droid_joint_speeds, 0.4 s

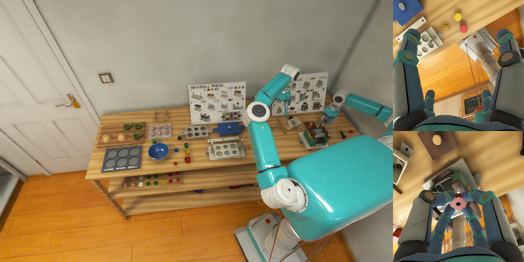R joints 35 72 -37 94 77 -87 -155, 439 -469 158, 1 -1 -100, -100 2 -1, 17, tips 0 -16 123, 16 0 123, 0 15 123, -15 0 123. L joints 109 16 -71 59 -75 99 -23, 468 -39 417, 1 0 -100, -1 -100 0, 126, tips 0 73 123, 73 0 123, 0 -73 123, -73 0 123. Torso joints 598. Base. Camera -164 639 1211, 62 -21 -76, -36 -93 -4

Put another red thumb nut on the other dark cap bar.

[-0.02, 0.00, 0.00, -0.01, 0.00, 0.02, -0.03, 0.98, 0.000, 0.000, 0.000, 0.000, -0.002, 0.000, 0.000, 0.000, 0.000, 0.000, -0.002, 0.000, 0.00, 0.00, 0.00, 0.00, 0.00, 0.00, 0.00, 0.00, 0.000, 0.000, 0.000, 0.000, 0.000, 0.000, 0.000, 0.000, 0.000, 0.000, 0.000, 0.000, 0.000, 0.000, 0.000, 0.000]
